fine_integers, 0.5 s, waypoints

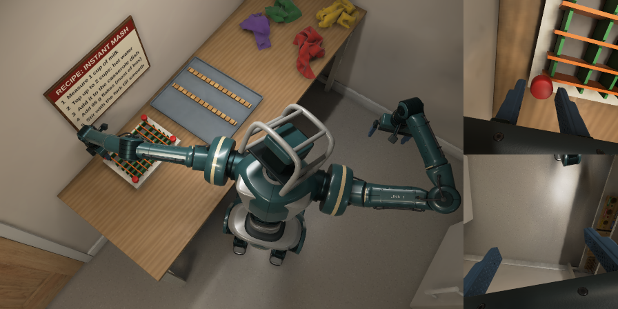R 313 -364 1161, 0 0 -100, 0 100 0, 110. L 54 798 879, -1 0 -100, -37 -93 0, 40. Base. Camera -414 -3 2379, 38 14 -91, 27 -96 -3
31315,-36411,116073,0,-31414,8,11000,5388,79757,87916,-30835,5946,167,3970,0,0,0

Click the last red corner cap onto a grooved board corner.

31320,-36445,116084,0,-31416,-1,11000,5290,74117,95764,-30874,5925,165,5970,4,-4,0
